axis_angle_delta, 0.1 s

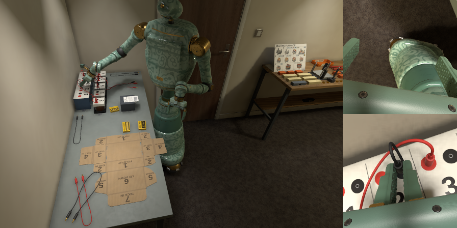R 429 -560 145, 43 -55 -72, -79 -62 0, 11. L 283 237 121, 19 0 -98, 0 -100 1, 110. Base. Camera 1256 755 1036, -67 -38 -64, -53 84 6

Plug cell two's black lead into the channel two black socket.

right position: 0.0 0.0 -0.5; gripper: 0.0
left position: 0.0 0.0 0.0
base: 0.0 0.0 0.0
